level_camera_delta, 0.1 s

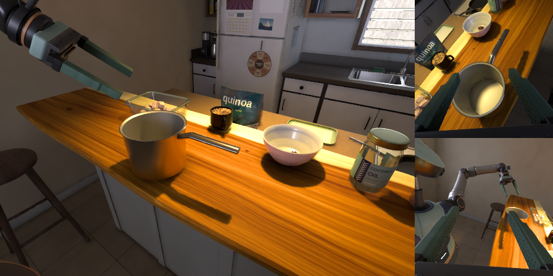R 263 9 69, -95 8 30, 30 -6 95, 80. L -173 123 422, 78 61 15, 3 20 -98, 80. Camera 1449, 0 52 85, 100 0 0

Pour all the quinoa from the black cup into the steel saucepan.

R500500500 L482530517492491501500
